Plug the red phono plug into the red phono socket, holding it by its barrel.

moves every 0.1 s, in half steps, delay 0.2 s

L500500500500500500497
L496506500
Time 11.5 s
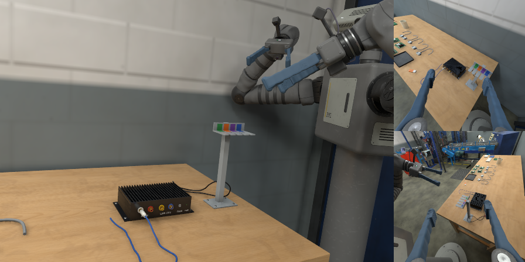C509 R560481525459550424412499547124e555513618 L546501441427557537547503588124e634517367

L492518500500500500489
L480540500
L466566500500500500480
L452588502498500498500
L440604504498500496490
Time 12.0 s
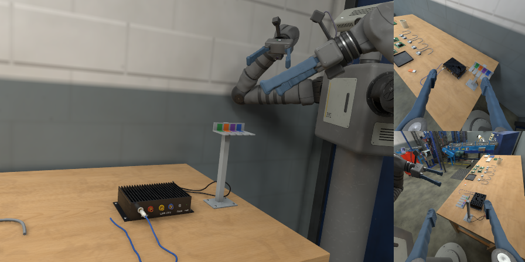C509 R560481525459550424412499547124e555513618 L545504441427557538547503588113e634520367

L430608508496500492500
L424608512494500490489e462506506
L416602514492498486500e430512514
L410596520492498484489e402532529
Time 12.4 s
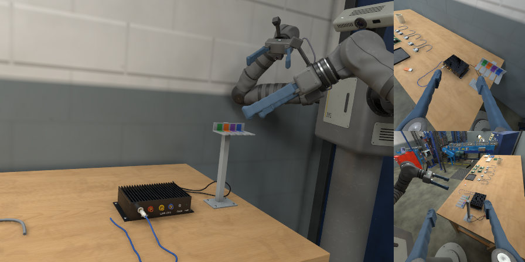C509 R560481525459550424412499547124e555513618 L535521442429559537548502588093e634526369

L404590527490498480500e378538545
L398582535486498476490
L394572543484500472500
L392562549482500468491
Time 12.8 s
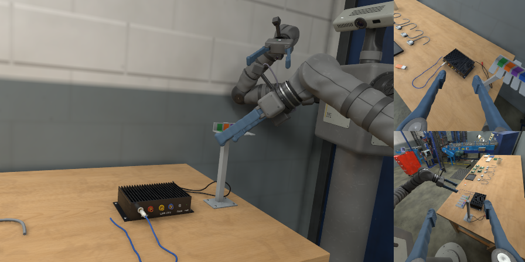C509 R560481525459550424412499547124e555513618 L522536444434566535548502588071e619530373

L396554557482500466500
L402550569480498464492
L416548582480498464500e359446603
L431548594480498466494e371426605
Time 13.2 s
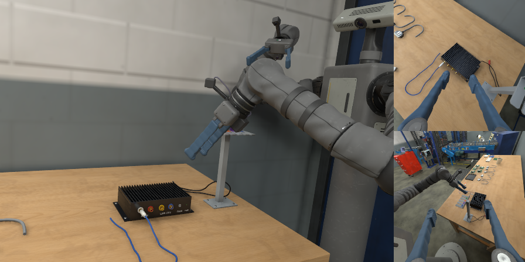C509 R559481525459550424412499547124e555512618 L502550453449581528548501588052e593532386

L449544602480498468500e387426609
L463542610482498470495e401438621
L477540616484498470500e415452630
L491538620484498472497e427460634
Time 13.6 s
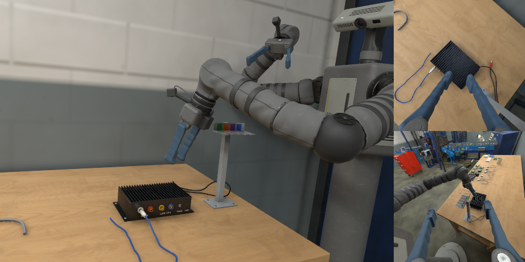C509 R559481525459550424412499547124e555512618 L489559468468593517548500588037e570522404

L501536620486500474500e441466636
L509534622486500478497
L515532616488500480500
L517528608490500482500
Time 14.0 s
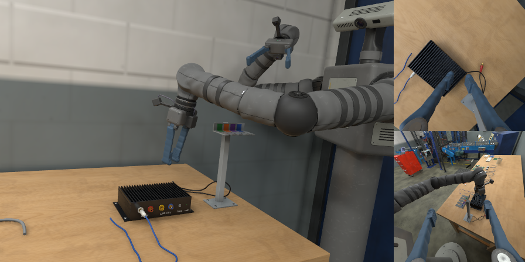C509 R559481525459550424412499547124e555512618 L486566489485599508548500588029e556514427

L516522586492500486500
L512514562494500490500
L506508536
L502504516
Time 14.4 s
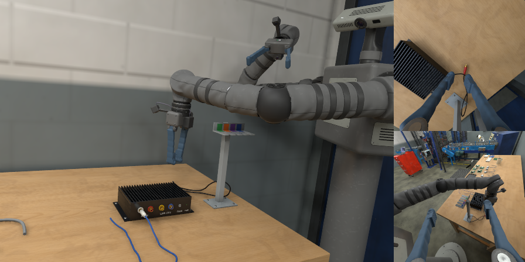C509 R559481525459550424412499547124e555513618 L488572508497600501548500588026e551511450

hold
L500502500500500500500
hold
hold
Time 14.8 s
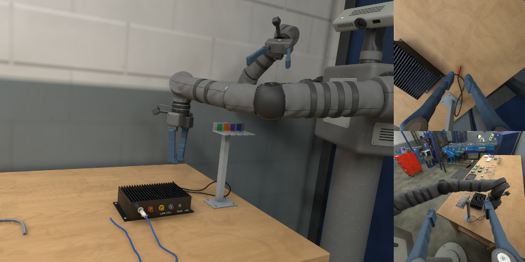C509 R559481525459550424412499547124e555513618 L489573512500600500548500588026e551510455

hold
Le498490498
Le496472496
Le496454496
Le496444498
L500498500e498440500
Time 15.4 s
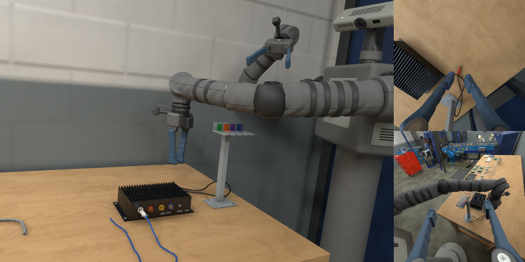C509 R559481525459550424412499547124e555513618 L489573512500600500548501588026e550509455

Le498440504
Le500440510
Le502440514
Le504440520
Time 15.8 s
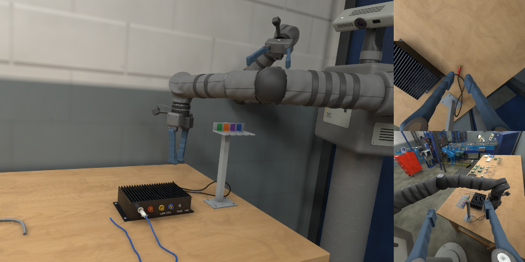C509 R560481525459550424412499547124e555513618 L489573512500600499548501588026e550499456

Le506442524
Le508444528
Le510448532
Le512450538
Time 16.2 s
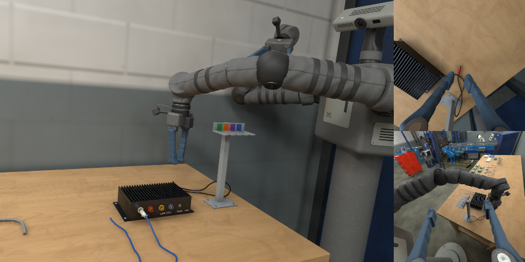C509 R560481525459550424412499547124e555513618 L489573512500600499548501588026e550489459

Le512454542
Le514456546
Le512468538
hold
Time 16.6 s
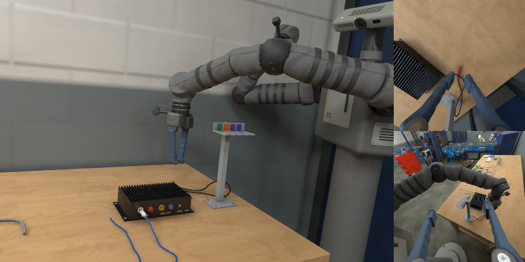C509 R559481525459550424412499547124e555513618 L489573512500600499548501588026e552480465

hold
hold
hold
L500510500502500500494
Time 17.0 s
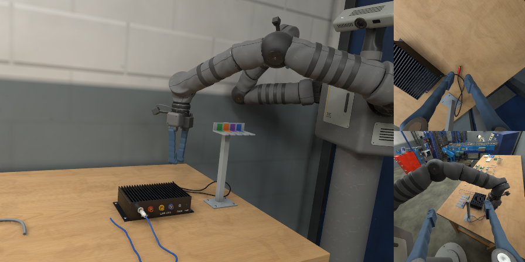C509 R560481525459550424412499547124e555513618 L489573512500600500547500588026e554476470

L502522498502500502500
L504542498502500504500e492520478
L506554498502500506500e490530472
L504562498504500506500e488538466
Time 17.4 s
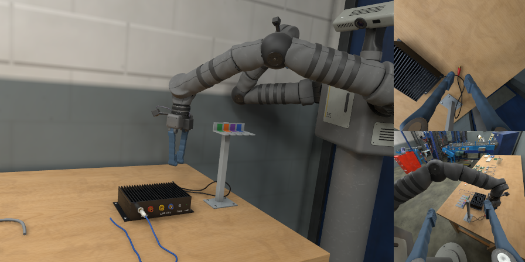C509 R560481525459550424412499547124e555513618 L489574512499600500548500588026e553476469

L504566498504500506500e488542468
L504566498504500508500e490544468
L506564498504500506500e492544468
L504556498504500506500e492544472
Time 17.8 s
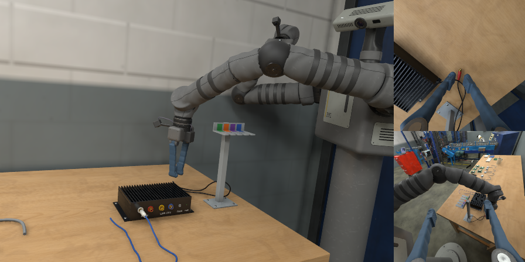C509 R560481525459550424412499547124e555513618 L490586512496600502548500588020e552482464

L504546500e494542476
L500534500e496536484
L500524500e498528490
L500514500500500502500e498516494
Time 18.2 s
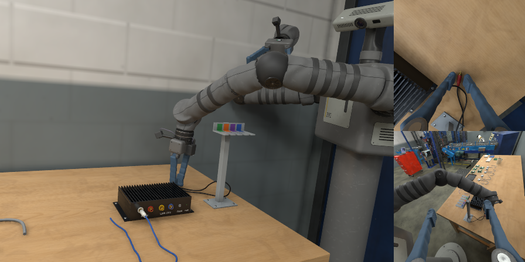C509 R559481525459550424412499547124e555513618 L491594511493600504548500588020e550490460

hold
L500510500500500500490
L500510500500500500490
L500510500500500500490
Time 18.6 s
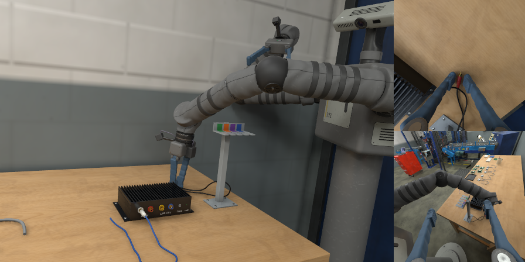C509 R560481525459550424412499547124e555513618 L491597512492600504548500588020e550493458

hold
L500508498500500500489
hold
hold
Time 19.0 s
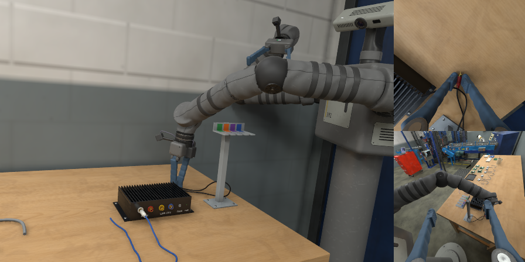C509 R560481525459550424412499547124e555513618 L491597512492600504548500588010e550493458

hold
L500500498
L500488498e500500488
L500466496e500488480
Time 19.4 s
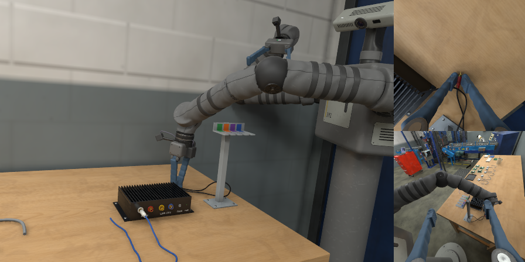C509 R560481525459550424412499547124e555513618 L491597512492600504548500588009e550493458

L500436496
L498416488500504500500
L496410470496508502500
L496422448494512502500
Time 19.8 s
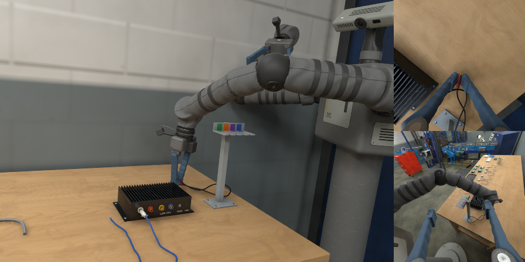C509 R559481525459550424412499547124e555513618 L491590511491600504548501588009e550491456

L496436430492514504500
L496454430492514502500
L496470442492512502500
L498484464
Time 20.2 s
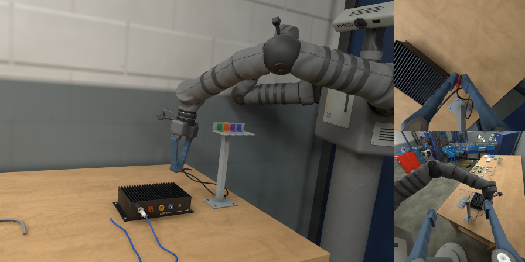C509 R560481525459550424412499547124e555513618 L490578504490599502553504585009e552481449

hold
hold
L500500498
hold
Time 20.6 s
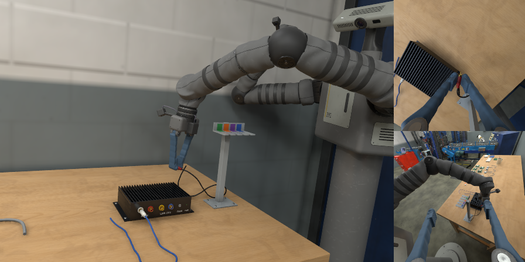C509 R560481525459550424412499547124e555513618 L490574496489599499557507582009e553477444

hold
L498500488498502502500
L498502472498506502500
L496502442494512504500
L494504414492516506500
L491502392490520508500e518498424
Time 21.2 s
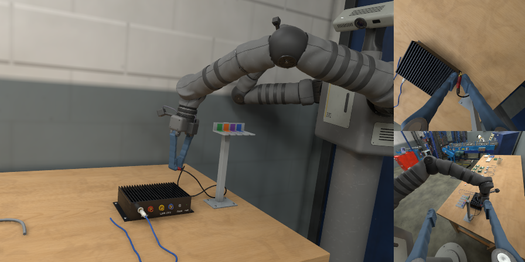C509 R559481525459550424412499547124e555513618 L489574494488599498558509581009e553476443

L491502382488522508500e522502416
L491502378486524508500e526512410
L491504376486524508500
L491504376486524508500e532514416
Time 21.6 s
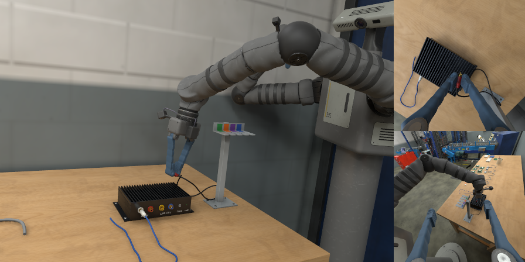C509 R560481525459550424412499547124e555513618 L488574477483598495566515573009e556476431

L489504374486524508500e534516418
L491508378486524508500e536518422
L493516382486524508500e538528424
L497526398488520506500e534530434
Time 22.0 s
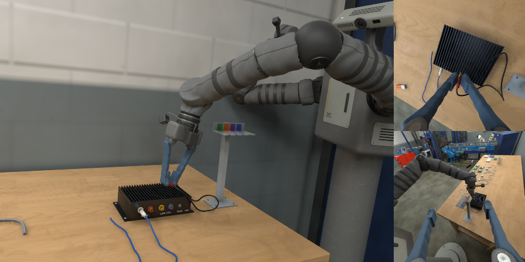C509 R560481525459550424412499547124e555513618 L487575458478597490574523563009e562478416

L500538414490516506500e528532448
L504550434492512504500e522534460
L508558448494508504500e518546464
L508554462496506502500
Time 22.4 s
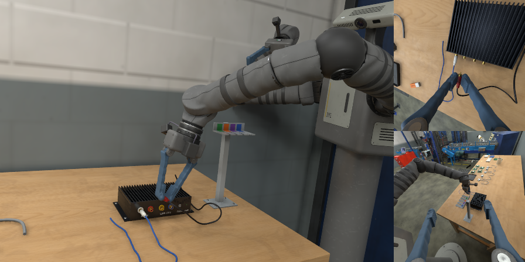C509 R560481525459550424412499547124e555513618 L486579437472595486581531549009e568483404

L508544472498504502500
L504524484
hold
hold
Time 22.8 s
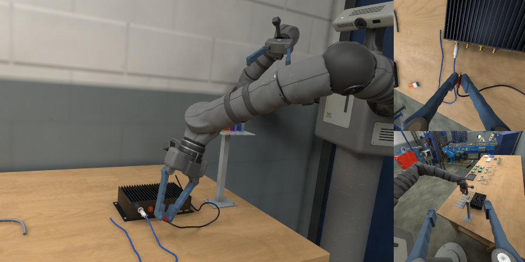C509 R560481525459550424412499547124e555513618 L487588429470594485583534545009e570490399

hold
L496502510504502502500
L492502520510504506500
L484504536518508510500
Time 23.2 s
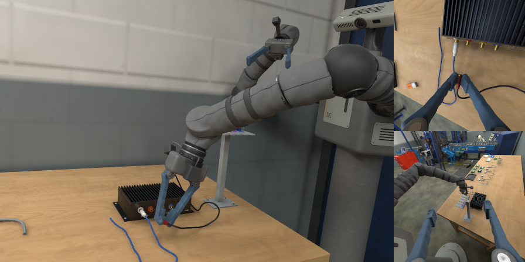C509 R560481525459550424412499547124e555513618 L488590428469594485583534544009e570490398

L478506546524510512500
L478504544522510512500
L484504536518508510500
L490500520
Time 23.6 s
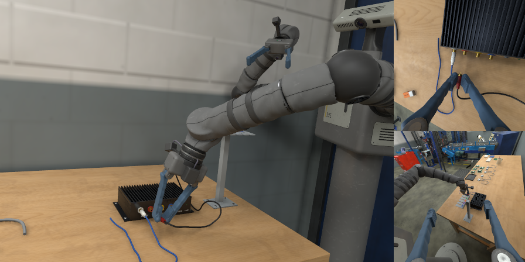C509 R560481525459550424412499547124e555513618 L485590435464593496583534544009e572493397

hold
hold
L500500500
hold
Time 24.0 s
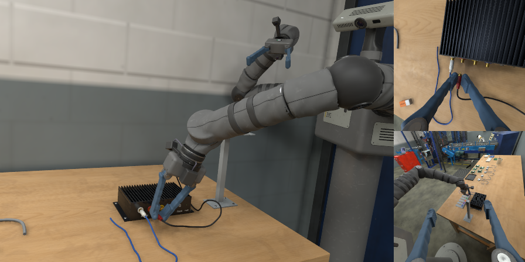C509 R559481525459550424412499547124e555513618 L483591438461592502583534544009e573496396

L500500502
L496502508
L492502516502502500500
L488502522
L488502522502502502500
L490502520
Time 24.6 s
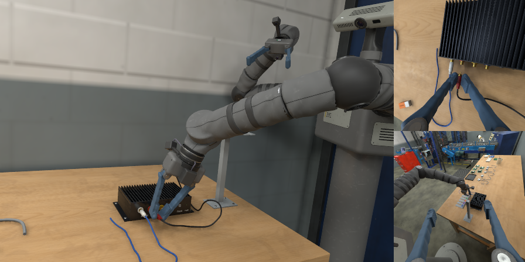C509 R559481525459550424412499547124e555513618 L482591440461592503583534544009e572496396

L492502516
L492500514
L492500514
L492500514
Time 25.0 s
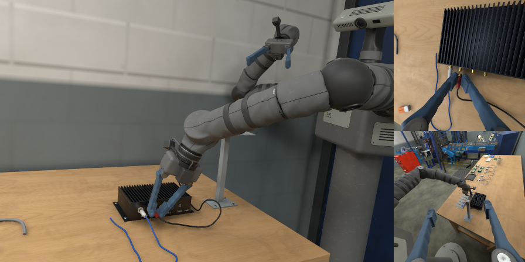C509 R560481525459550424412499547124e555513618 L481591443460592504583535543009e570497398

L494500512
hold
hold
hold
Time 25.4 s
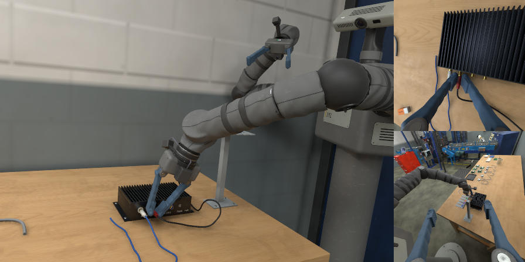C509 R560481525459550424412499547124e555513618 L480591445460592504583534544009e569497400

L496500508494502510500
L494500510490502520500
L494500510486500528500
L494498510484500530500
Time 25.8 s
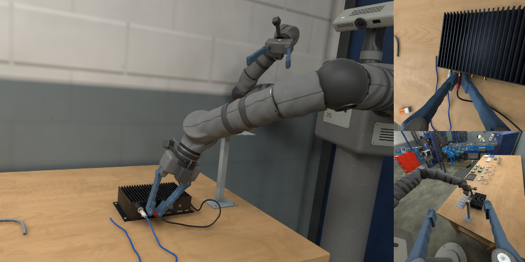C509 R560481525459550424412499547124e555513618 L479591445458591502582538543009e569497400

L494498512484502530500
L494498512486502528500
L494498514496504510500
L494498516506502490500
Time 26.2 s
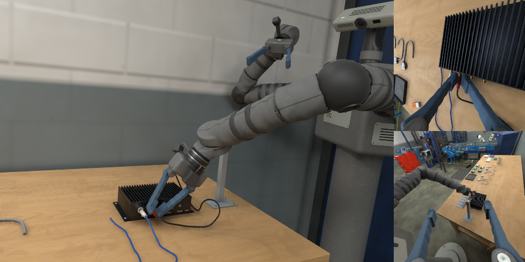C509 R560481525459550424412499547124e555513618 L479591445442581493574556539009e569497399

L494498516514502476500
L494498518518502472500
L494498518518502472500
L494498518518502474500
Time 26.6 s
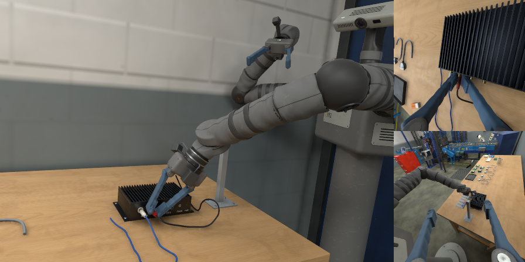C509 R560481525459550424412499547124e555513618 L479591446447585495577550540009e569497400

L496496518512502482500e488494516
hold
hold
L496496514
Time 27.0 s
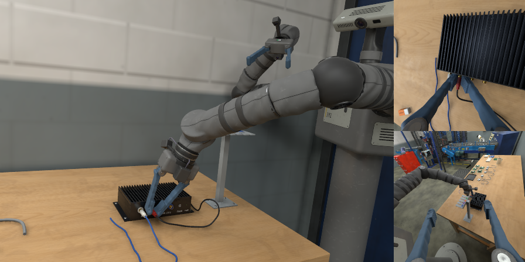C509 R560481525459550424412499547124e555513618 L479591446460592502583535544009e567496402

hold
hold
L496496516
hold
L494496516
L494496518
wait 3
L494498520
hold
hold
L496498510502504502510
L500500502502504502506
hold
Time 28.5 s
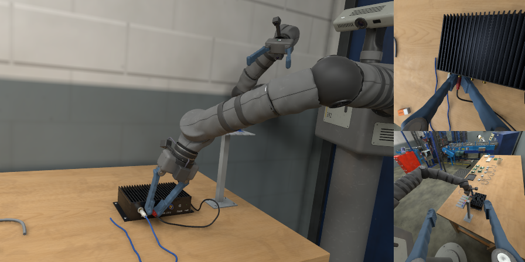C509 R560481525459550424412499547124e555513618 L479591446461592502583534544009e567496403

L500500502
hold
hold
R500500500 L498500502
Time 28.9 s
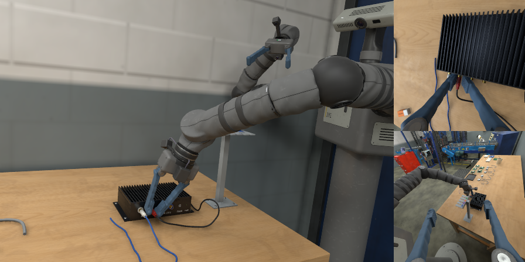C509 R560481525459550424412499547124e555513618 L479592446460592503583534543014e567496402

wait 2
L500500496498500500500
L502500492496498498500
L504502488
L506502486496498498500
L504502488496498498500
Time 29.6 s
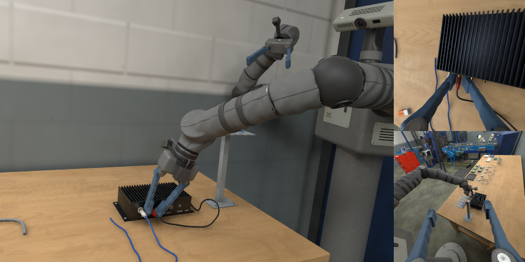C509 R560481525459550424412499547124e555513618 L479592446461592503583534543015e567496402

hold
hold
L500500500500500500485
hold
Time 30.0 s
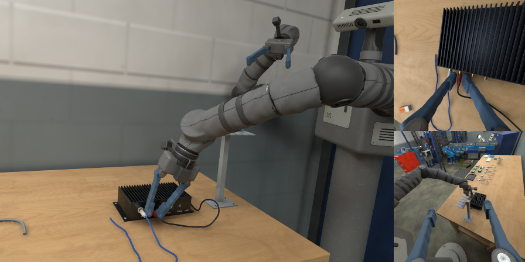C509 R560481525459550424412499547124e555513618 L480592444462592500583534543015e567495402

hold
hold
hold
hold
hold
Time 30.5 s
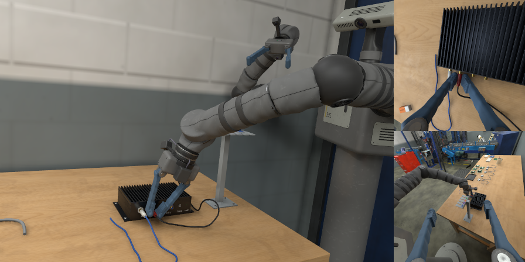C509 R560481525459550424412499547124e555513618 L480592444462592500583534543009e567495402

L500500502
L498498506
L498498510
L496498512
L496498514
L494496516
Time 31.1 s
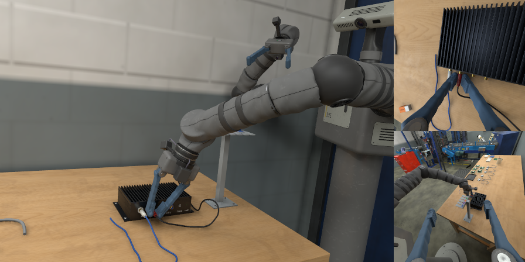C509 R560481525459550424412499547124e555513618 L480592444462592500583534544009e567495403

L494496518
L494496520
L494496518
L494496518
